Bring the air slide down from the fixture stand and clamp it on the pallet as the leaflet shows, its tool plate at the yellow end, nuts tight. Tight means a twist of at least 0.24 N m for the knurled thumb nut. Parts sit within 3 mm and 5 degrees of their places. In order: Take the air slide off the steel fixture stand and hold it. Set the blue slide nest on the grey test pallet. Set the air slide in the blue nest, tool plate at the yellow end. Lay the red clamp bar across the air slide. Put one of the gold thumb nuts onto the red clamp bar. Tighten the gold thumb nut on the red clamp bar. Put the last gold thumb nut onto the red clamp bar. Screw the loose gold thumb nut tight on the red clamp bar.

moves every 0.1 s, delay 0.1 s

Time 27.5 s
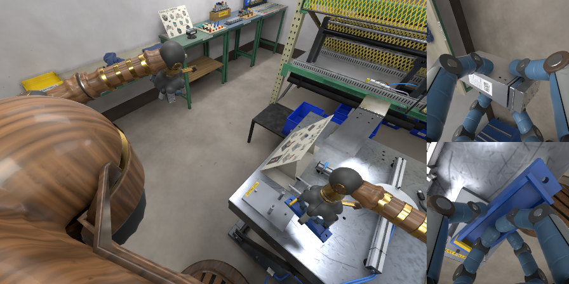C550 R594690312501600498421500438047t500466678i509500666m500534678r491500666e654606233 L446619427470579553589543486043t500535677i529507678m494473677r474493677e375581342

R456507543501489500500 Lt498479489
R461516538501493500500 Lt498479489
R469524532e471512538 Lt498479489
R481531519e478514522 Lt498479489
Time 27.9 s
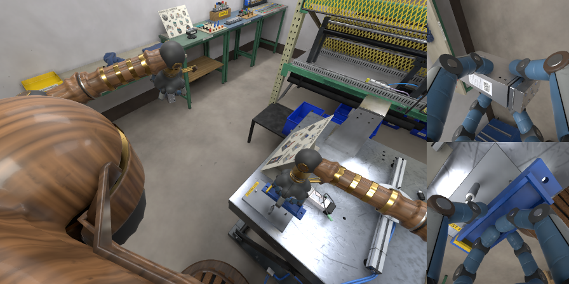C550 R576696330501600498431499427047t500466678i509500666m500534678r491500666e641610255 L446619427470579553589543486043t500535677i529507678m494473677r474493677e376581342

R492533507 Lt498479489
R499528500 Lt498479489
R502521498 Lt498479489
R502511498 Lt498479489
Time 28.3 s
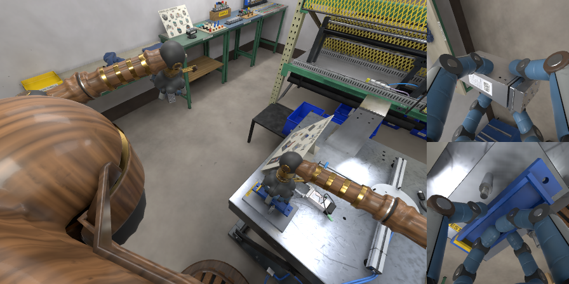C550 R571709334501600498431500427047t500466678i509500666m500534678r491500666e636616256 L446618426470579553589543486043t500535677i529507678m494473677r474493677e376581342

R501503499501500500500 Lt498479489
Lt498479489
Lt498479489
Lt498479489
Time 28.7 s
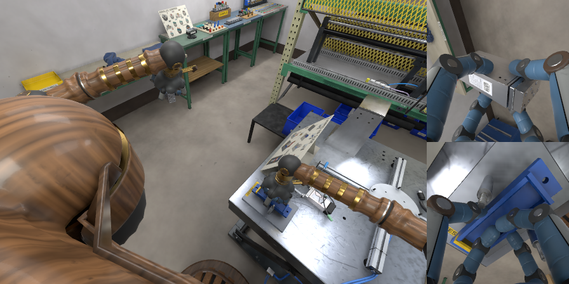C550 R572711334501600499431500427047t500466678i509500666m500534678r491500666e636617256 L446619427470579553589543486043t500535677i529507678m494473677r474493677e376581342

Lt498479489
R501498497 Lt498479489
R501498497 Lt498479489
Lt498479489
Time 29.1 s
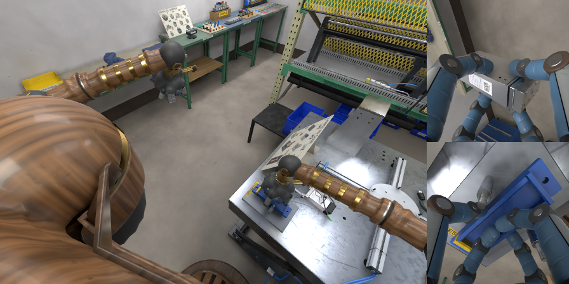C550 R572711334501600499431500427047t500466678i509500666m500534678r491500666e636617256 L446619427470579553589543486043t500535677i529507678m494473677r474493677e376581342

Lt498479489
Ri499500500m501471485r501500500 Lt498479489
Lt498479489
Lt498479489
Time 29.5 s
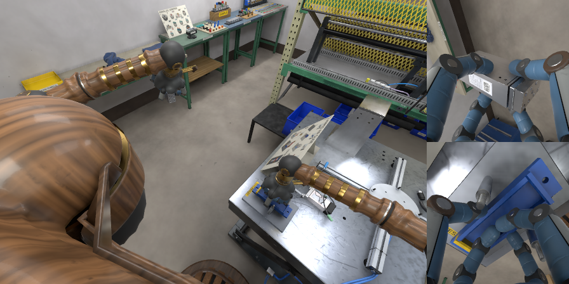C550 R572711334501600499431500427047t500466678i509500666m500534678r491500666e636617256 L446619427470579553589543486043t500535677i529507678m494473677r474493677e376581342

R500500498500499499500 Lt498479489
R500501498 Lt498479489
R500503499 Lt498479489
R500504499 Lt498479489
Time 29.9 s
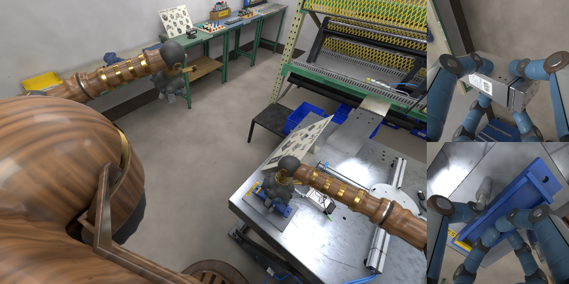C550 R572712334502600499432501427047t500466678i509500667m501533678r491500667e636617256 L446619427470579553589543486043t500535677i529507678m494473677r474493677e376581342

R500504498 Lt498479489
R500504498 Lt498479489
R500504498 Lt498479489
R500504498 Lt498479489
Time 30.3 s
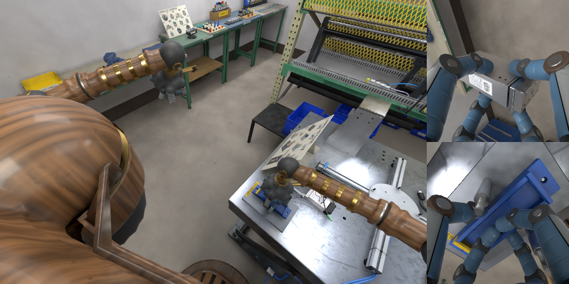C550 R572715334502600499432501427047t500466678i509500667m500533678r491500667e635618256 L446619427470579553589543486043t500535677i529507678m494473677r474493677e376581342

R500504499 Lt498479489
R500504499 Lt498479489
R500504498 Lt498479489
R500504498 Lt498479489
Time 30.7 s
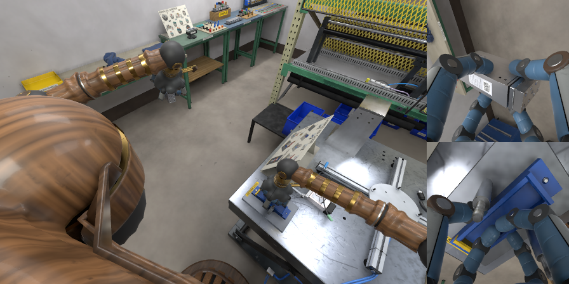C550 R572717334502600499432501427047t500466678i509500667m500533678r491500667e635619256 L446619427470579553589543486043t500535677i529507678m494473677r474493677e376581342

R500504498 Lt498479489
R500504498 Lt498479489
R500505498 Lt498479489
Lt498479489
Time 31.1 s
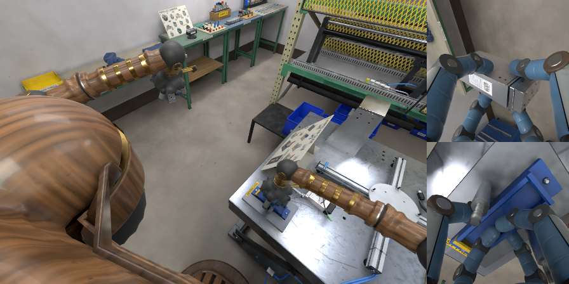C550 R572718334502600499432501427047t500466678i509500667m500533677r491500667e634620256 L446619427470579553589543486043t500535677i529507678m494473677r474493677e376581343

Lt498479489
Lt498479489
R500505498 Lt498479489
Lt498479489
R500504498t500512495m501482493 L504498495t498479489
R500501498t500502499m500497499 L513502489501501500500t498479489e502493504
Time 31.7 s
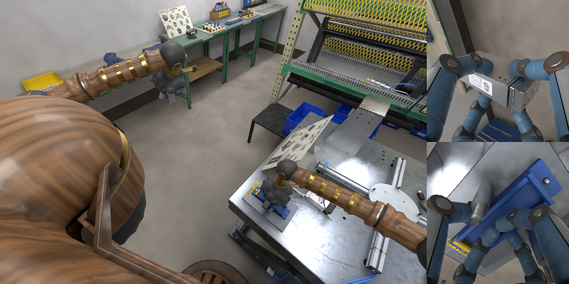C550 R572718334502600499432501427047t500466678i509500667m500533677r491500667e634620256 L447619426470579553589543486043t500535677i529507678m494473677r474493677e376581343

R500500498t500499500i501500500m500501500r499500500 L523508482501504500500t498479489e503484506
R500500498t500499500i502500500m500501500r498500500 L532513474500510501500t498479489e503492505
R500499498500499500500t500498500i503500501m500501500r497500501 L538516468500517500500t498479489e503506501
R500499498t500498500i503500501m500502500r497500501 L539516467500523500500t498479489e497511495
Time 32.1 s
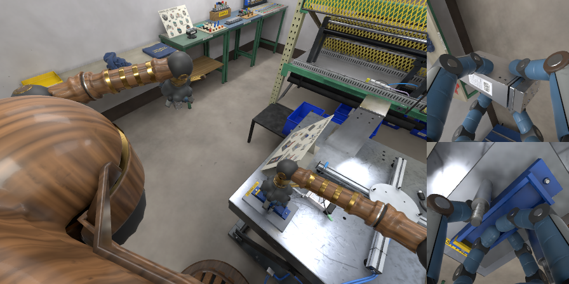C550 R572718334502600499432501426052t500464678i511500667m500536678r489500667e634620256 L460625417478579557586544473043t500535677i529507678m494473677r474493677e376579343

R500494498t500494500i514500505m500505500r486500505 L536516469500527500500t498479489e493511490
R500480499i521500508m500506500r479500508 L534516470500528500500t498479489e489509487
R501465499t500497501i522500509m500504501r478500509 L534515472500529499500t498479489e490508486
R501452498500501500500t500500501i517500507m500501501r483500507 L534515472500529499500t498479489e491506487
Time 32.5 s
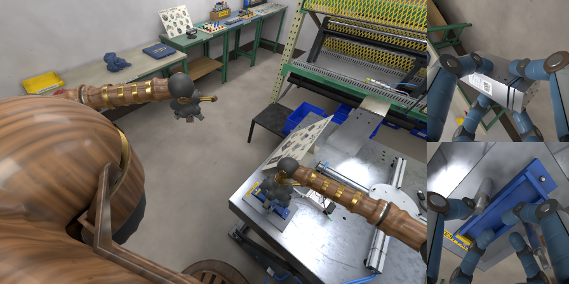C550 R572710334502600499432501426063t500459678i529500674m500541678r471500674e636616256 L476634405503579561568544441043t500535677i529507678m494473677r474493677e373583339

R506447494501501500500i511500504r489500504 L534515472500529500500t498479489e492507489
R517451487503502499500i506500502r494500502 L534516472500529499500t498479489e492506489
R529460478507505499500i504500501r496500501e531470472 L534516473500529499500t498479489e495504493
R541471467514512498500i502500501r498500501e543454456 L534515473500529499500t498479489e498500496
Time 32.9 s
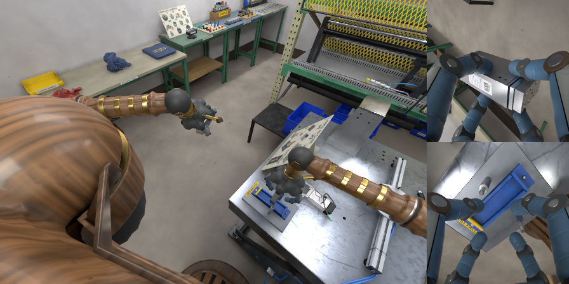C550 R579689329504600506429507430062t500459679i539500678m500541679r461500678e647605249 L492642393528579555537544418043t500535677i529507678m494473677r474493677e370585335

R548482460519518497500t500505500i497500501m500496500r503500501e544444446 L534515473500529499500t498479489e500497501
R548491459520522498500t500506500m500495500e535452444 L532514475500527499500t498479489e503494505
R545496461519524499500t500506500i495500500m500495500r505500500e524481436 L530514477500525499500t498479489e506492510
R543499464519524499500t500502499i498500499m500498499r502500499 L528514479500525499500t498479489e509489513
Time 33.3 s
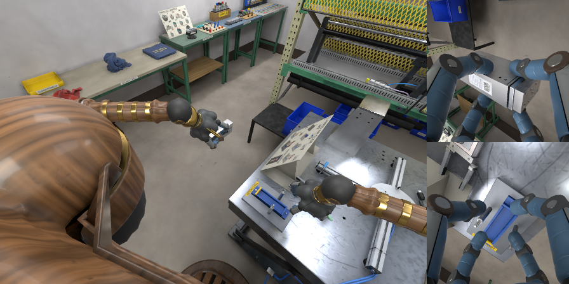C550 R599684314514594532412526460052t500465679i537500679m500537679r463500679e662588223 L507650383547579539502544410043t500535677i529507678m494473677r474493677e371583338

R542502465519523498500t500505498i493500498m500493498r507500498 L528514479500525500500t498479489e513487518
R542504465519523497500t500501500i498500500m500498500r502500500 L528513479500524500500t498479489e517485522
R541505466519523497500t500503499i496500499m500496499r504500499 L529513479500524499500t498479489e521482525
R541506466520523497500t500506498i492500497m500492497r508500497 L529513479500524499500t498479489e526479528
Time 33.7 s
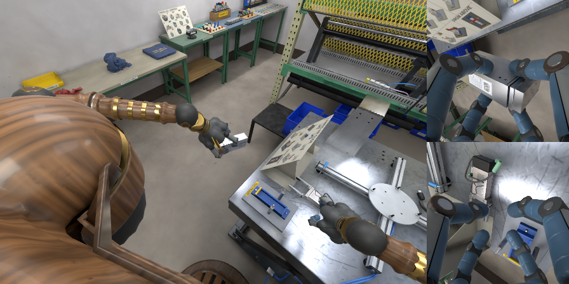C550 R618685300530581550406534501046t500467678i533500678m500533678r467500678e661601188 L519657373558579519469543415043t500535677i529507678m494473677r474493677e378577346

R543507465519523497500t500499501i501500501m500501501r499500501 L530514479500525499500t498479489
R545508463517524498500 L531516478500526500500t498479489
R548510462511525503500 L533517478500527500500t498479489
R550510462505526509500t500498500 L534517478500528499500t498479489
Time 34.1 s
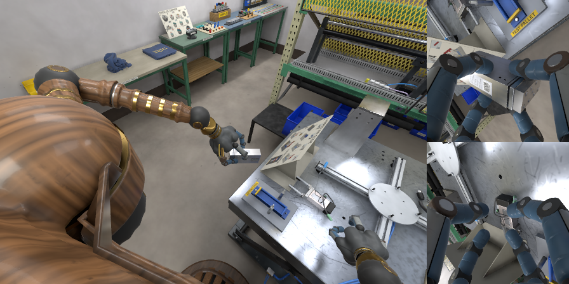C550 R638688285549569553414529542046t500467679i533500679m500533679r467500679e649613158 L533665363561579496439543434043t500535677i529507678m494473677r474493677e395568361

R551509463500526515500e493489474 L534518478500528499500t498479489
R550508465496526519500 L534519478500527500500t498479489
R551508465495526521500 L536520476499527500500t498479489
R551509464495527523500 L537522474499527500500t498479489
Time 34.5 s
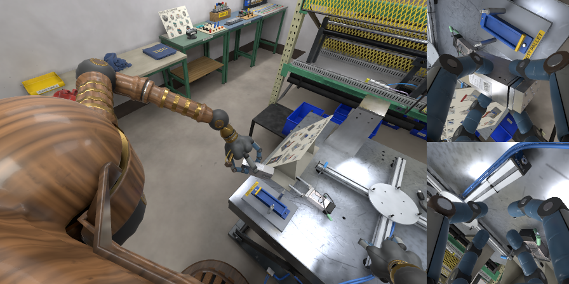C550 R660693269546583531432510573048t500466679i534500679m500533679r466500679e647607148 L548675353553579471417542464043t500535677i529507678m494473677r474493677e415576371

R551508462495528523500 L538525472500522499500t498479489e553539512
R551509463495528523500 L539528472500516499500t498479489e554533509
R552511463495528522500 L533529475500509499500t498479489e546527505
R551511464494527522500 L524528481t498479489e534523501
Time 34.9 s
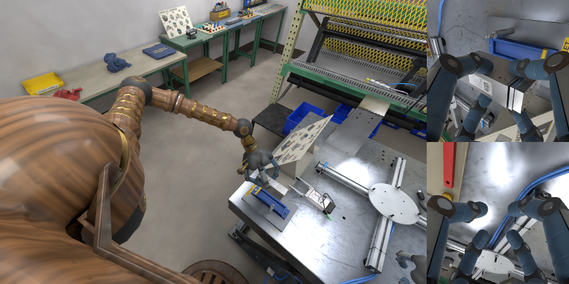C550 R682698252523597510468498595048t500466679i534500679m500533679r466500679e647602146 L564688340544579457410542486043t500535677i529507678m494473677r474493677e437591375

R549512465495522520500 L512528490501500499500t498479489e519523497
R546514466495516516500e505510517 L502529496t498479489e510523494
R538516470497509509500e501515514 L498525500t498479489e505519495
R528517477499504502500 L497518500t498479489e504515496
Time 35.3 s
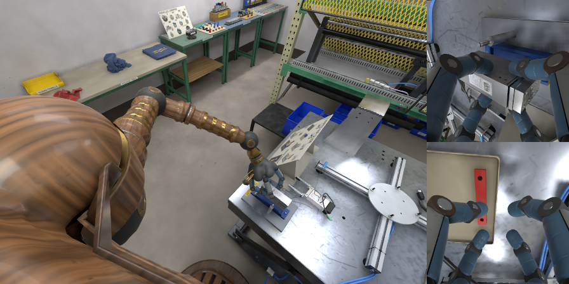C550 R701705237499600501493499600048t500466679i534500679m500533679r466500679e648605151 L568701337544579457411543487043t500535677i529507678m494473677r474493677e442599374

R516518487 L497509500t498479489e503510497
R505518495 Lt498479489e502504499
R499511499 Lt498479489
R498503500 Lt498479489
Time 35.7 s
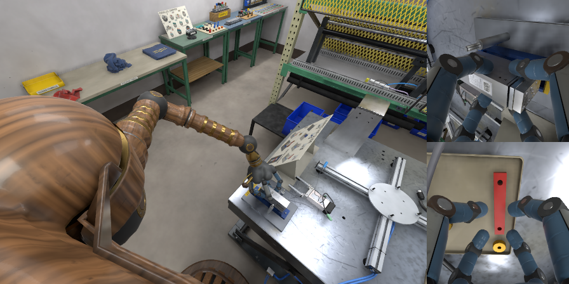C550 R706712233499600500494500600048t500466679i534500679m500533679r466500679e648608153 L568704338544579458411543487043t500535677i529507678m494473677r474493677e443601373

Lt498479489
Lt498479489
Lt498479489
Lt498479489
L498497501t498479489
R497498500 L498498502t498479489
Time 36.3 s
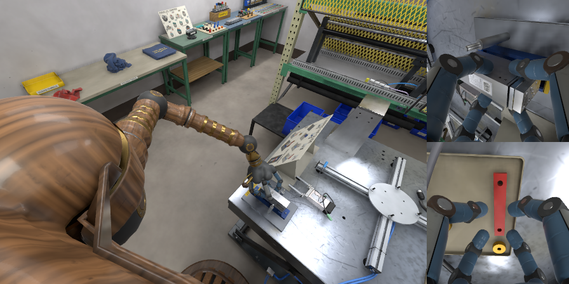C550 R706712234500600500494500600048t500466679i534500679m500533679r466500679e648608152 L568704338544579458411543487043t500535677i529507678m494473677r474493677e443601373

L498498501499500499500t498479489
Lt498479489
Lt498479489
Lt498479489
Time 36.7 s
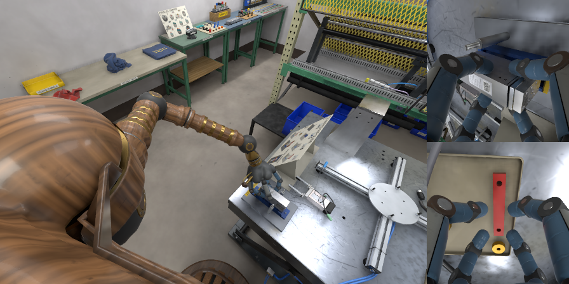C550 R706712234500600500494500600048t500466679i534500679m500533679r466500679e648608152 L568704338545579457411543487043t500535677i529507678m494473677r474493677e442602373

L498498501t498479489
L498499502499500499500t498479489
L498500502498500499500t498479489
L498502501t498479489
L498503500t498479489
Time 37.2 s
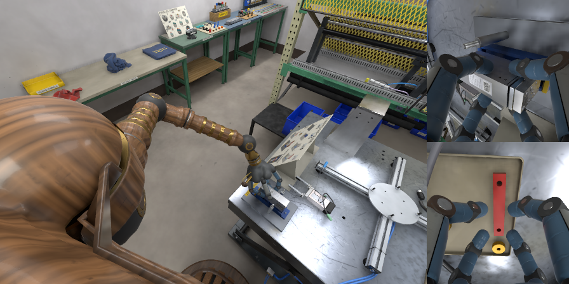C550 R706712234500600500494500600048t500466679i534500679m500533679r466500679e648608152 L567705339545578456411544486043t500535677i529507678m494473677r474493677e442604372

L498504499t498479489
L498503499t498479489
R498499500 L498503500t498479489
L499503500t498479489e504503499
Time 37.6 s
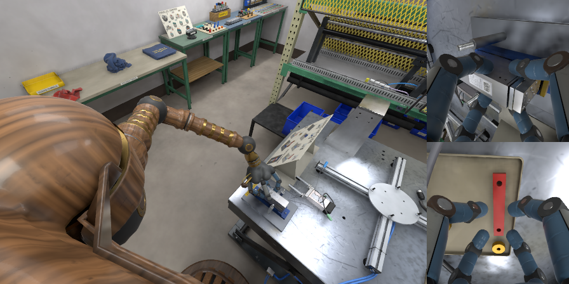C550 R706712234500600500494500600048t500466679i534500679m500533679r466500679e648608152 L567707338545578456411543486043t500535677i529507678m494473677r474493677e442606371

L499503500t498479489
L498503500t498479489
L498503500t498479489
L498503500t498479489
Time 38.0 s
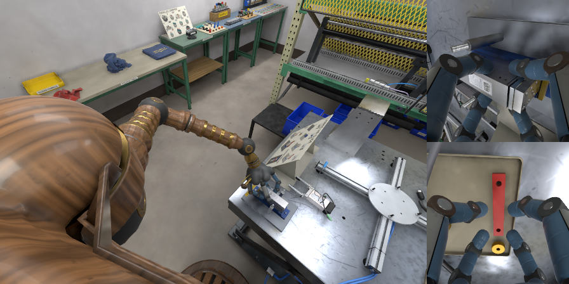C550 R705713234500600500494500600048t500466679i534500679m500533679r466500679e648608152 L567710338545578456411543486043t500535677i529507678m494473677r474493677e442607371

L498504500t498479489
L499505500t498480489
L499505500t498480490r527524483
Lt498480490
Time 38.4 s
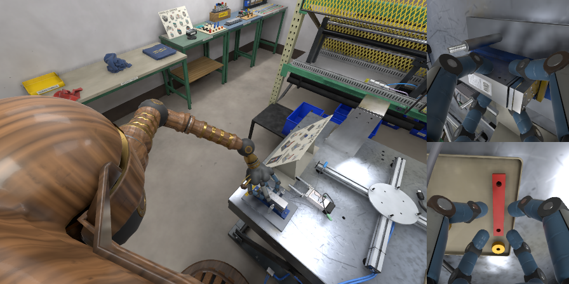C550 R706713234500600500494500600048t500466679i534500679m500533679r466500679e648609153 L568710339545577456411544486043t500535676i529507677m495473677r474493676e443608371

L499498500500500500500t498480490
Lt498480490
Lt498479490
Lt498479490
